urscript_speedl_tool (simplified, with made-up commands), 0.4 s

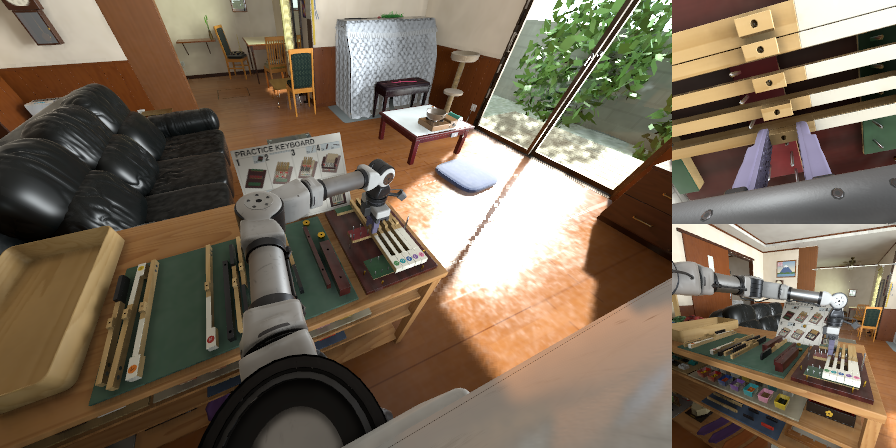R 128 585 552, 0 100 0, 37 0 -93, 28. Base. Camera 657, 0 72 69, 100 0 0

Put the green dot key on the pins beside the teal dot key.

speedl(in_tool([0.000, 0.000, -0.012, 0.00, 0.00, 0.00]), a=5)
rq_move(156)
set_base([0.000, 0.000, 0.000])
